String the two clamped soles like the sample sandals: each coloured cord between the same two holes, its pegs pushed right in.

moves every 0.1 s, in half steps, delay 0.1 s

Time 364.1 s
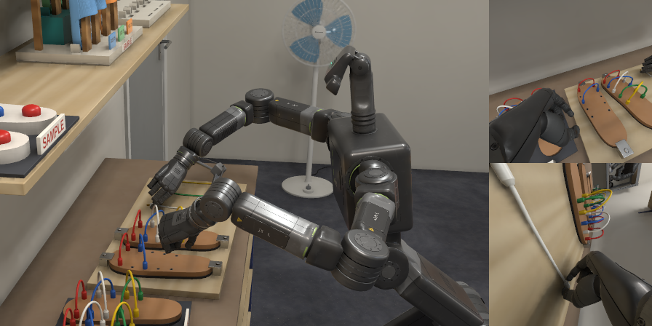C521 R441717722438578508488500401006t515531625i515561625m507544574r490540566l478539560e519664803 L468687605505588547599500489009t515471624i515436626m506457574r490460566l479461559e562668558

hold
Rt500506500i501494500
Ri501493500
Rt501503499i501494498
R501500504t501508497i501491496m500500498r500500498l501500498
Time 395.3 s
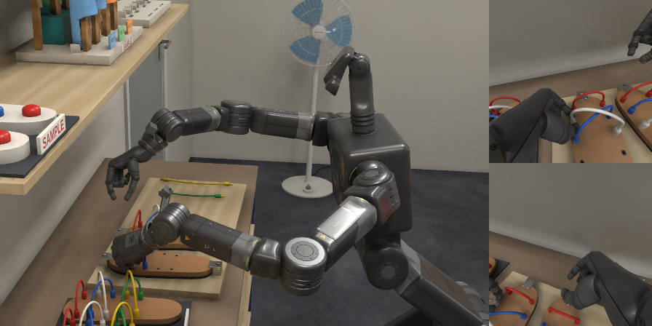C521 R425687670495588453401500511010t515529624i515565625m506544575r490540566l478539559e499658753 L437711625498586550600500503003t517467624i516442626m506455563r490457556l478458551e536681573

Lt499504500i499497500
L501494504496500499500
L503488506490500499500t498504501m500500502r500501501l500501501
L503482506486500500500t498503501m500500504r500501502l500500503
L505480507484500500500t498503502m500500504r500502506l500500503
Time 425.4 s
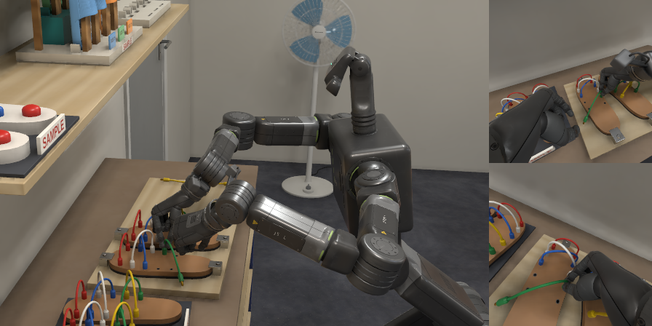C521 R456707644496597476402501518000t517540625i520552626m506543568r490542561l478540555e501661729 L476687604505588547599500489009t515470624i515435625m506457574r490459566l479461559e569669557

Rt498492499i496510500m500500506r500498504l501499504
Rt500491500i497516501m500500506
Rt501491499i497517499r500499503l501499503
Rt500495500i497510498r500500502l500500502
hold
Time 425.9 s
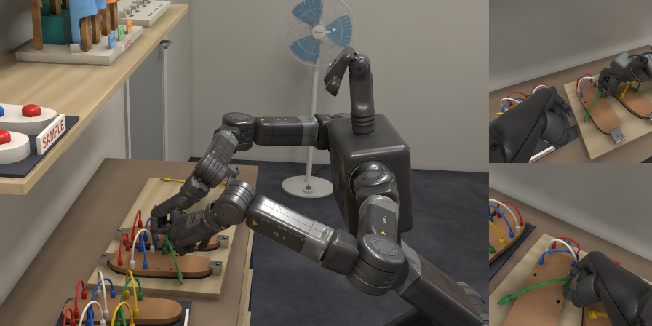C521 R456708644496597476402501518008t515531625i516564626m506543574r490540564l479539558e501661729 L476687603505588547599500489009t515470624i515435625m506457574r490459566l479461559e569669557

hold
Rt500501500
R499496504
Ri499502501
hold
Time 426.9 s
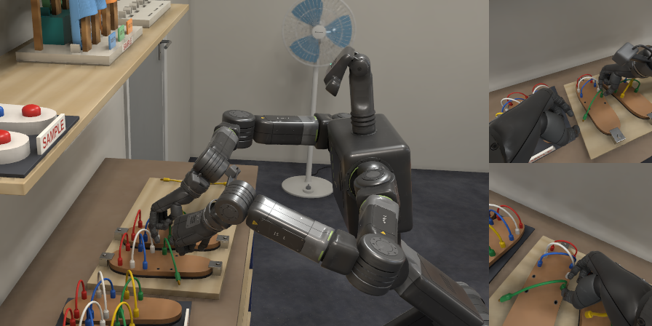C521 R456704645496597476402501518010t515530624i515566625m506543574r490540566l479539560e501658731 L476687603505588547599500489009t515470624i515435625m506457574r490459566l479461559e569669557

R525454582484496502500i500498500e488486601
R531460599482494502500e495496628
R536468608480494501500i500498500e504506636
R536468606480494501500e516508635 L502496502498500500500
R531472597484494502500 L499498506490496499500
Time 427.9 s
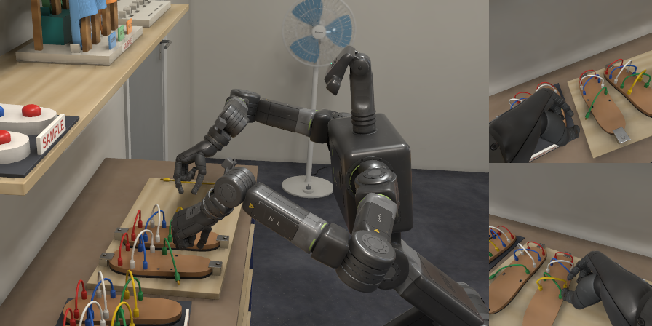C521 R468687681496588453401501511009t515530624i515564626m506543574r490540566l479539560e505657779 L475687606505595531600496496009t515470624i515435625m506457574r490459566l479461559e563669558

L493496521467488493500e447486517
L493494521466488495500
L493498521467488493500
L493498521467486493500
L491508523467486493500
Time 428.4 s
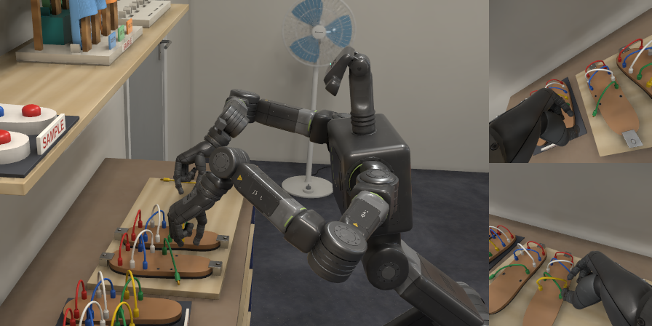C521 R468687681495588453401501511009t515530624i515564626m506543574r490540566l479539560e504657779 L473687609508600503599492510009t515470624i515435625m506457574r490459566l479461559e549666563

L491522525469488494500
L488540527471490494500
L488554529472490496500
L486566530474490497500
L486568528476490497500
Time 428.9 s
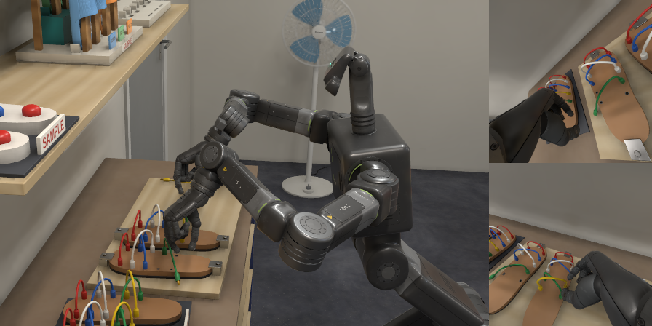C521 R468687681495588453401501511009t515530624i515564626m506543574r490540566l479539560e504657779 L470695614514596477597492524009t515470624i515435625m506457574r490459566l479461559e535666572

L489560525478492495500
L491548521480492495500e463510535
L496526514
L499506506
hold
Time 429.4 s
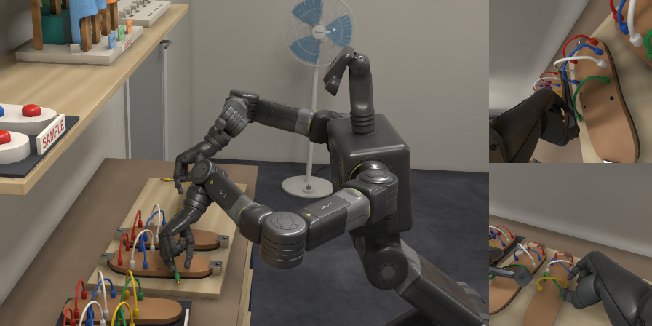C521 R468687681495588453401501511009t515530624i515564626m506543574r490540566l479539560e504657779 L467709619519590461595493532009t515470624i515435625m506457574r490459566l479461559e525670581

hold
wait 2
L502498500
hold
L502498500
hold
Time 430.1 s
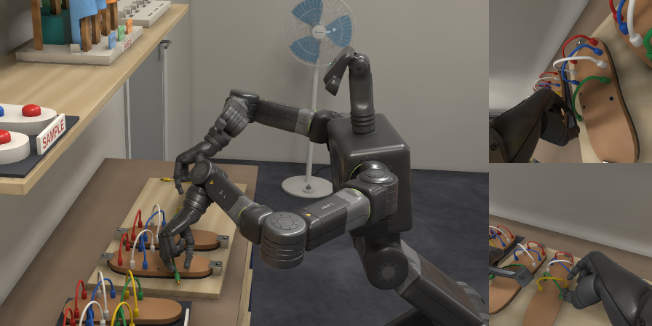C521 R468687681495588453401501511009t515530624i515564626m506543574r490540566l479539560e504657779 L467709619519590462595493532009t515470624i515435625m506457574r490459566l479461559e526670581

hold
L498508500
L496518497
L496526497
L496524497
L498514500
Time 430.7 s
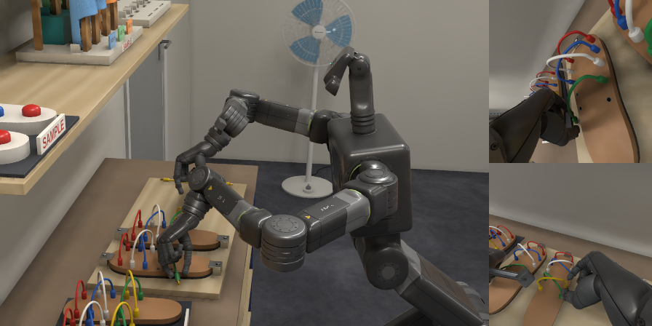C521 R468687681495588453401501511009t515530624i515564626m506543574r490540566l479539560e504657779 L466714619519590462595493532009t515470624i515435625m506457574r490459566l479461559e526671581

hold
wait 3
Lt500496500i500504500
hold
Lt500496500i501504500
Lt500496500i501504500
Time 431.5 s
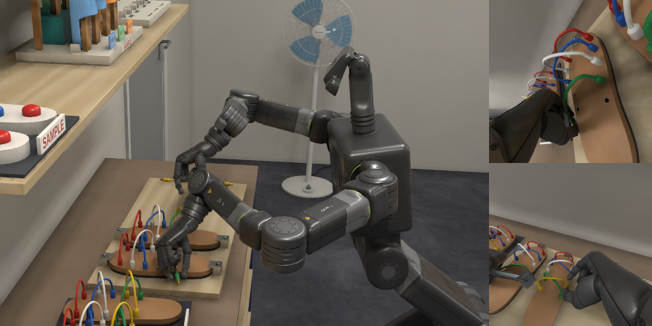C521 R468687681495588453401501511009t515530624i515564626m506543574r490540566l479539560e504657779 L465715619519590462595493532005t515468624i515438625m506457574r490459566l479461559e526672581

Lt500496500i501504500
Lt500496500i500504500
Lt500496499i500504499
Lt501489496i501511496m500500497r500500498l500499498
Lt502482493i503518493r500500497l501500497
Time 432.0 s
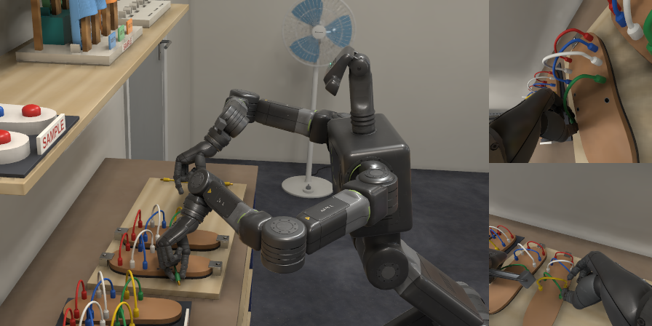C521 R468687681495588453401501511009t515530624i515564626m506543574r490540566l479539560e504657779 L465715619519590462595493532001t515465625i516441626m506457574r490459566l479461559e526672581

Lt502481492i503518492m500500497l501499497
Lt502481492i504519492m500500497r500500497l501499497
Lt501484495i503516494m500500497r499500497
Lt500490497i501510497m500500497l500500498
Lt501493498i499508497m500500497r500500497l500500498
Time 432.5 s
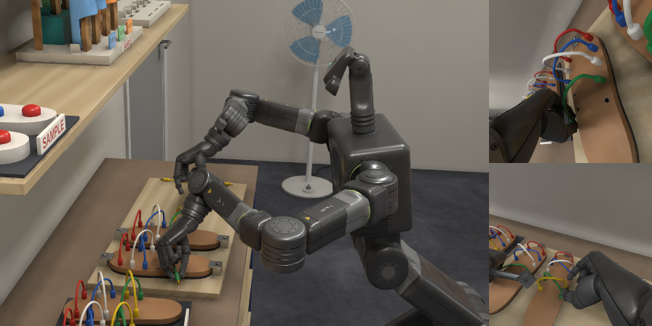C521 R468687681495588453401501511009t515530624i515564626m506543574r490540566l479539560e504657779 L465715619519590462595493532000t515463624i519442625m506456569r490459561l479460555e526672581

Li500509497m500500497l500500498
Lm500500497r500499497l500499498
L502488502504502503500t501491497m500500497l500499498
L502470502512504504500
L500454502520506505500m500499498r500499498l500499499
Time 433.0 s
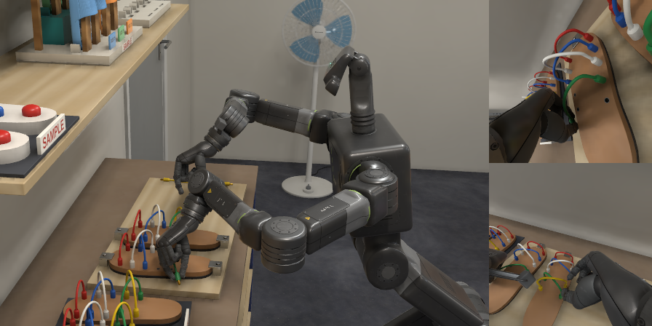C521 R468687681495588453401501511009t515530624i515564626m506543574r490540566l479539560e504657779 L465714619519591462595493531000t515464624i516442625m507456565r490459558l479459552e526672580

L500446502527506508500
L498452502531508508500
L498468502533508509500
R500498486 L499486504533508509500
R497498459 L499494504533510509500
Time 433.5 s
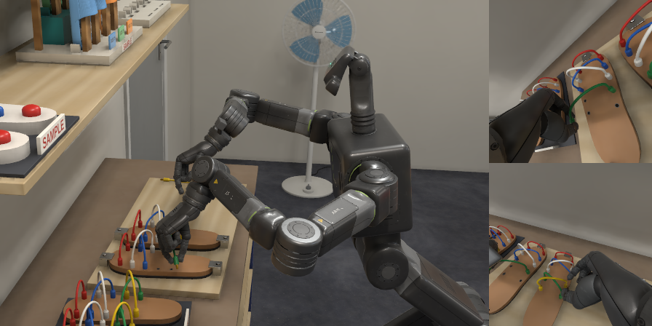C521 R468687681495588453401501511009t515530624i515564626m506543574r490540566l479539560e504657779 L464704620512598484597492524000t515464624i516442625m507455563r490458556l478458551e533670574

R496498437 L497498504535510509500e542508471
R496498429 L498498502535508509500
R497496445e489490446 L497498504535508509500
R500496474 L497498506535510509500
L497498508535510509500
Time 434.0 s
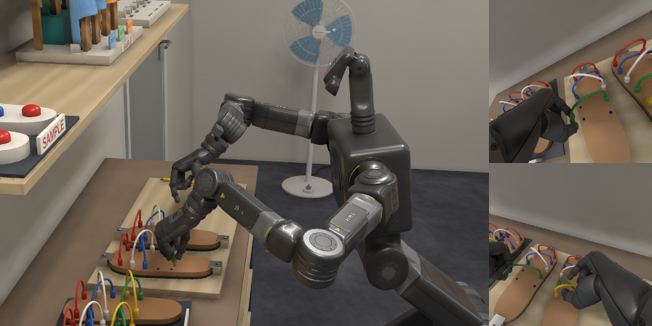C521 R466687667496588454401501511009t515530624i515564626m506543574r490540566l479539560e500656765 L463704621505599515599493513000t515464624i516442625m507455563r490458556l478458551e543673567

L497502508533508509500r499499500
L497508504531508508500
L497516504527506508500
L497514504519504507500
L499506504510502503500
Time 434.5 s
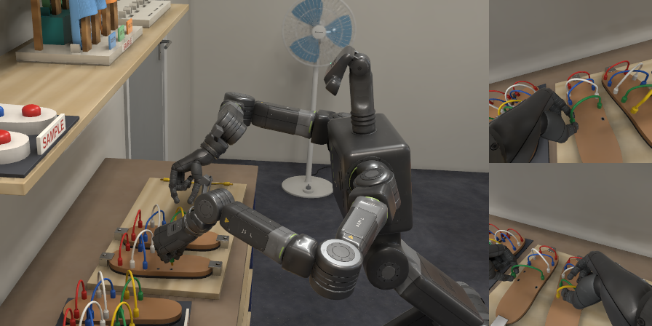C521 R466687666495588453401501511009t515530624i515564626m506543574r490540566l479539560e500656764 L462706624500591542600498504000t515464624i516442625m507455563r490457556l478458551e552677563

R502498502
hold
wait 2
L502500502
L501502504
L503506504
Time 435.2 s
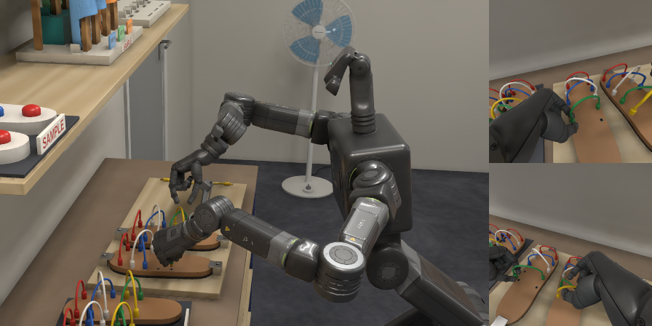C521 R466687666495588453401501511009t515530624i515564626m506543574r490540566l479539560e500656764 L461707624499589546600499503000t515464624i516442625m507455563r489457556l478458551e553677562

L504508503
L502508500
L502508502
hold
L502502502
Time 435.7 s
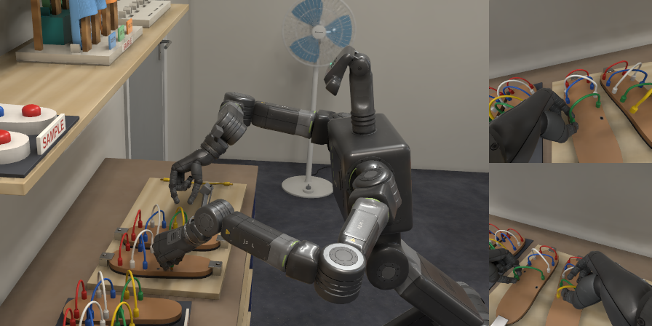C521 R466687666495588453401501511009t515530624i515564626m506543574r490540566l479539560e500656764 L462709624499589546600499503000t515464624i516442625m507455563r489457556l478458551e553678562

Lt501490497i502511496
Lt501488496i502513495
Lt501483494i503517493
L504504503t503475490i505525489
L504508501t503471487i505528486
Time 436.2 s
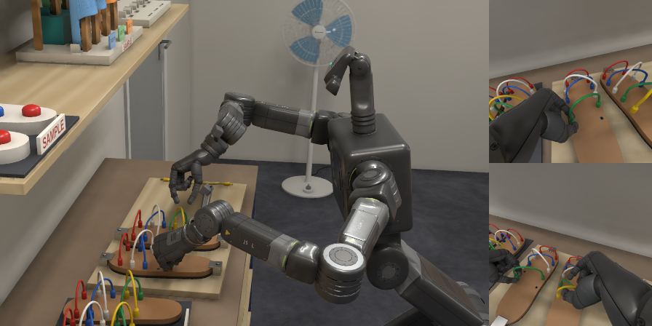C521 R466687666495588453401501511009t515530624i515564626m506543574r490540566l479539560e500656764 L461709624499589546600499503000t515464624i516443625m507455563r489457556l478458551e553678562

L504510501i506528486
L504512501i506529485
L504514501
L504514499
hold
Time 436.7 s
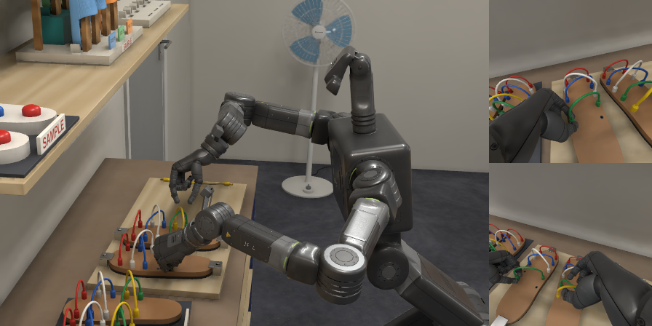C521 R466687666495588453401501511009t515530624i515564626m506543574r490540566l479539560e500656764 L462711624499588547600500503000t516462624i516443625m507455563r489457556l478458551e554679562

L504512497
L506512499
L508512501
L506512503
L504510503
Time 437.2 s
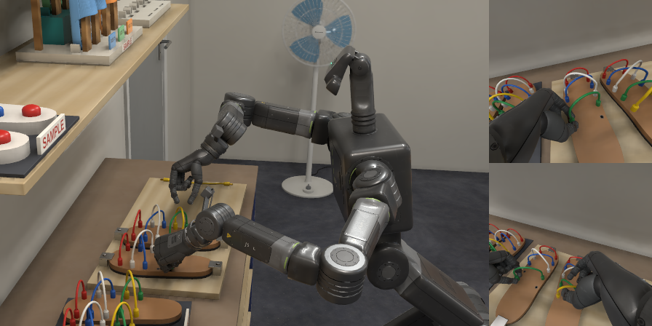C521 R466687666495588453401501511009t515530624i515564626m506543574r490540566l479539560e500656764 L462711624498588547600500503000t516462624i516443625m507455563r489457556l478458551e554679562

L502506502
L502498502
hold
hold
hold
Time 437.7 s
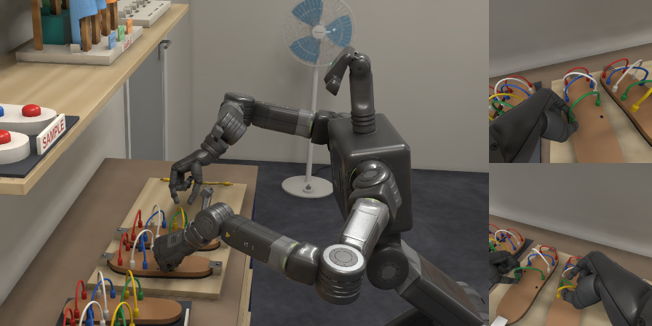C521 R466687666495588453401501511009t515530624i515564626m506543574r490540566l479539560e500656764 L462711624499589546600499503000t516462624i516443625m507455563r489457556l478458551e554679562

Lt501485495i503515494
Lt500501500i500501500
Li500499500
Lt500501500i499499500
Lt500501500i500499500
Lt500502500i500498500
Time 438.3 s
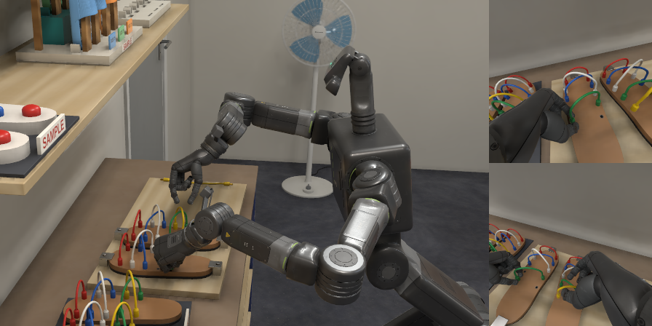C521 R466687666495588453401501511009t515530624i515564626m506543574r490540566l479539560e500656764 L462711624500589546600499503002t516465624i516440626m507455563r489457556l478458551e554679562

Li500498499
hold
hold
Lt500502500m500502503r500501502l501502502
L500492502496500501500t499502500i499500501m500503505r500502506l500501503
L499484504490500501500m500501507r500501504l501502506
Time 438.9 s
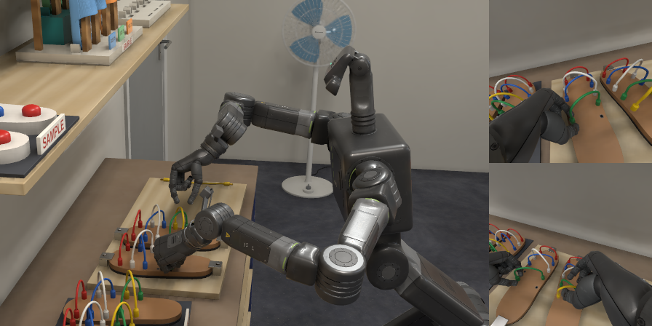C521 R466687666495588453401501511009t515530624i515564626m506543574r490540566l479539560e500656764 L462711624500589546600499503005t516467624i516438625m507456565r490458557l478459552e554679562

L501478506484500502500m500500504r500501503
L501478506482500502500m500500503r500500502l500500502
L501482504486500500500m500500502l500500502
Lm500500502r500500502
Lm500500502r500500502l501501503
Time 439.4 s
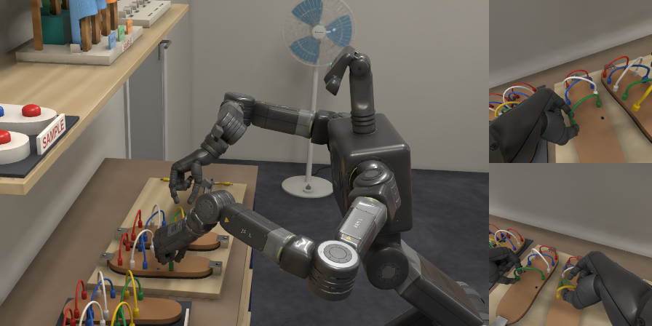C521 R466687666495588453401501511009t515530624i515564626m506543574r490540566l479539560e500656764 L461707625499594535600500503005t515468624i515438626m507458571r490459562l478460557e550677564

Lm499500502r500500502l501500501
Lr500500502l501500501
Lt500496500i501506500m500499502r500501502
L502498500
Lt500496500i501506500m500499501
L504496501t500496500i501506500
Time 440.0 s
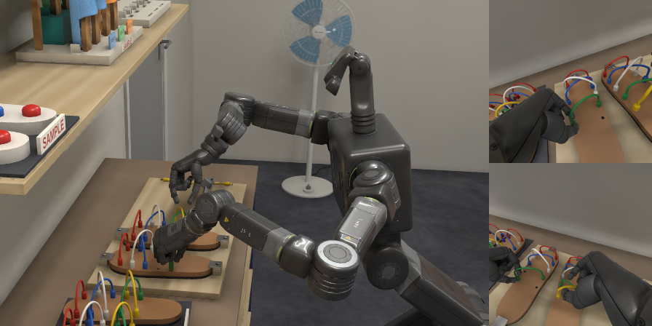C521 R466687666495588453401501511009t515530624i515564626m506543574r490540566l479539560e500656764 L461707624499594535600500503000t515465624i516443626m507457574r490460566l479461559e550677564

Lt500496500i501506499
Lt500496500i501507498
L502498502t500495500i501507498
Lt500495500i500503499
L502502500
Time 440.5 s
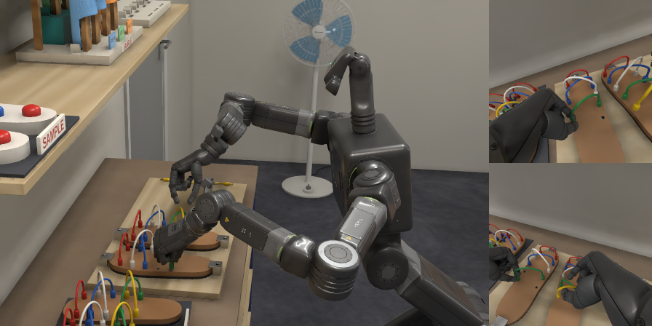C521 R466687666495588453401501511009t515530624i515564626m506543574r490540566l479539560e500656764 L462707624499594535600500503000t515462625i516445626m506457574r490460566l479461559e550677563

L502510500t500491497i501512496m500500499r500500499l500500499
L502516498498500500500i502513496m500500497r500500498l500500498
L504520499r500500497l500500497
L504524501m500500497
L502526500r500499498
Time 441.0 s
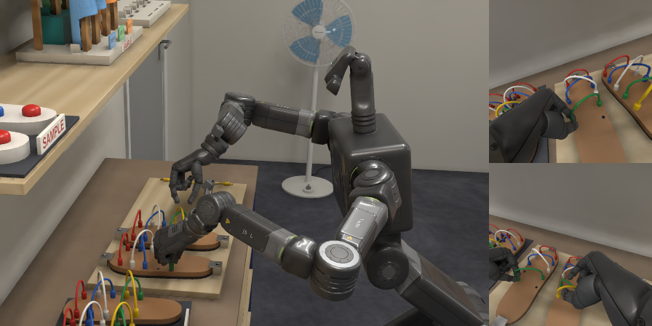C521 R466687666495588453401501511009t515530624i515564626m506543574r490540566l479539560e500656764 L462708624498594535600501503000t515461625i516446626m506456571r490460564l479461557e551677563

L502524498
L503524496
L505524495
L507524495
L508524497
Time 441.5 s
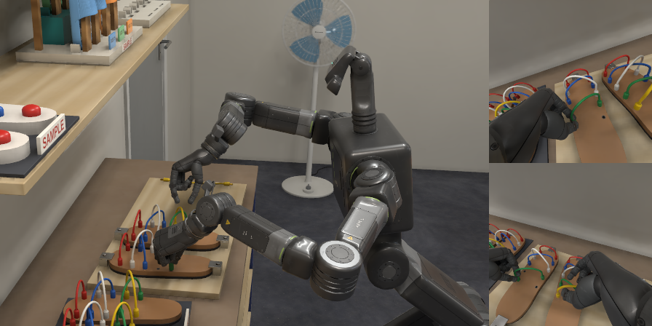C521 R466687666495588453401501511009t515530624i515564626m506543574r490540566l479539560e500656764 L461708624497594535600502503000t516462625i517446626m506456570r490459562l478461556e551678563

L510524499
L508524501
L506524503
hold
L502524500
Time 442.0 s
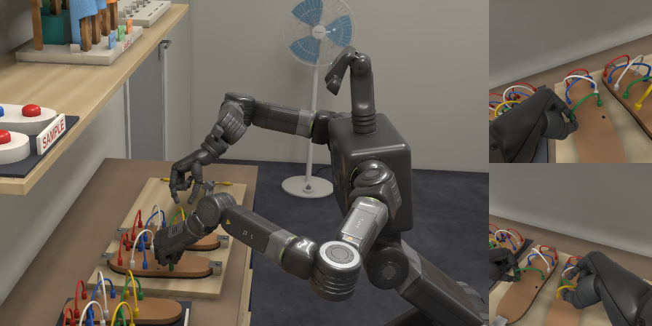C521 R466687666495588453401501511009t515530624i515564626m506543574r490540566l479539560e500656764 L461708624497594535600502503000t516462625i517446626m506456570r490459562l478461556e551678563

L502518500
L504506501
L504502501
L504502501
hold
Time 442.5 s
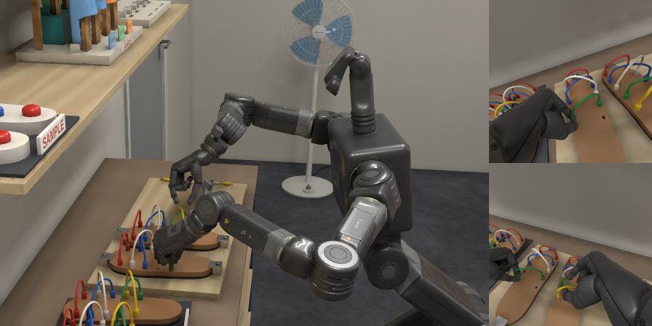C521 R466687666496588453401501511009t515530624i515564626m506543574r490540566l479539560e500656764 L461708624499594535600500503000t516462625i517446626m506457570r490459562l478461556e550678564

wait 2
Lt500492497i501509497
Lt500499499i500501499m500500502r500500502l500500501
Lt500506499i499493499m500500504l500500502
Lt500508499i499490499r500500502
L504502501t500509500i499490499r500500502l501500502
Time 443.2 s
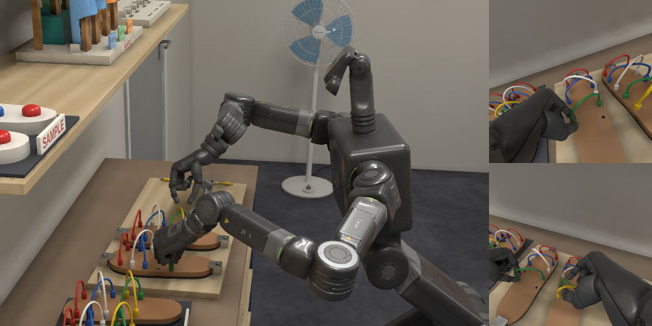C521 R466687666495588453401501511009t515530624i515564626m506543574r490540566l479539560e500656764 L461708624499594534600500503000t516463624i516445626m506457572r490459564l478461557e550678564

Lt499505500
Li500498500
Lr500500501
hold
hold
R497498520505492505500 L500478498e500490498
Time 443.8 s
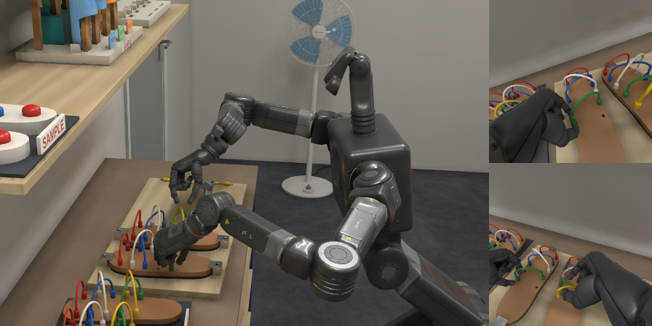C521 R466687666495588453401501511009t515530624i515564626m506543574r490540566l479539560e500656764 L462709624499594534600500503009t515471624i516436625m506456574r490460566l479461559e551678563

R495498540511484510500 L503456492e501480496
R490496559516478514500 L514442484502502500500
R489498565518474515500 L530444472504506501500
R489496567520472517500 L547448454508508501500
R489496565520470517500e524492560 L562456442510510499500
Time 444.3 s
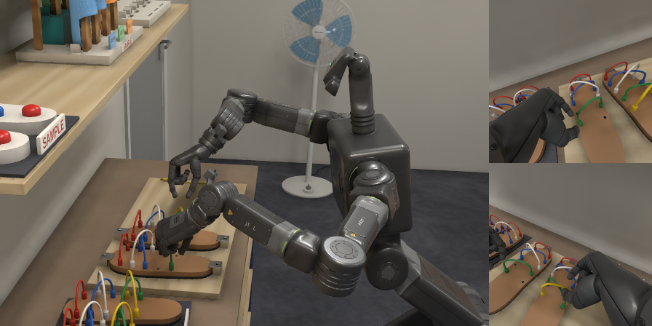C521 R464687677494592462400492496009t515530624i515564626m506543574r490540566l479539560e503655774 L464699620499593536600500502009t515471624i516436625m506456574r490460566l479461559e554674562

R489496567520472517500 L569462437512512500500
R489496567520472517500 L569464437512514500500
R489500569520472515500 L562468446512512500500
R487500569520472515500 L548474458508510499500
R487500569520472517500 L530484476504506499500
